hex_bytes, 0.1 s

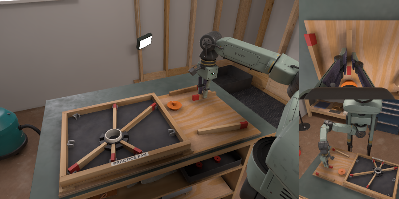R 237 490 786, 0 100 0, 33 0 -95, 11. Base. Camera 545, -2 55 84, 100 3 0

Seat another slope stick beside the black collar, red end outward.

7D180E75F800800800FF8800800800
